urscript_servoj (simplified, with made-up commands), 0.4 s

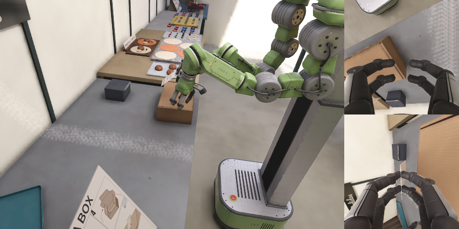R joints -33 -19 43 100 -5 -84 -128, 566 -17 212, 87 2 -50, -50 -1 -87, 0, tips 19 -7 145, 18 5 145, -18 4 145, -18 -6 146. L joints 2 -15 80 50 62 -136 -62, 533 167 147, 14 -17 -98, 43 90 -9, 26, tips 18 21 131, 18 -21 130, -18 -21 131, -18 21 131. Torso joints 690. Base. Camera 490 1027 697, 7 -81 -58, -99 -14 7
right: servoj([-0.5809, -0.3321, 0.7451, 1.7491, -0.0877, -1.4604, -2.2341])
right: rq_move(255)
right: set_thumb([0.019, -0.007, 0.145])
right: set_index([0.018, 0.005, 0.145])
right: set_middle([-0.018, 0.004, 0.145])
right: set_ring([-0.018, -0.006, 0.146])
left: servoj([0.0278, -0.2632, 1.3986, 0.8747, 1.0738, -2.3729, -1.0800])
left: rq_move(202)
left: set_thumb([0.018, 0.021, 0.131])
left: set_index([0.018, -0.021, 0.130])
left: set_middle([-0.018, -0.021, 0.131])
left: set_ring([-0.018, 0.021, 0.131])
set_torso([0.690])
set_base([0.000, 0.000, 0.0000])

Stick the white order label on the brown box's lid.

right: servoj([-0.6175, -0.3865, 0.7475, 1.8025, -0.1080, -1.4853, -2.1960])
right: set_thumb([0.019, 0.005, 0.139])
right: set_index([0.018, -0.010, 0.137])
right: set_middle([-0.018, -0.012, 0.136])
right: set_ring([-0.018, 0.011, 0.136])
left: servoj([0.0275, -0.2615, 1.3960, 0.8749, 1.0718, -2.3709, -1.0812])
left: set_thumb([0.018, 0.022, 0.130])
left: set_ring([-0.018, 0.021, 0.130])
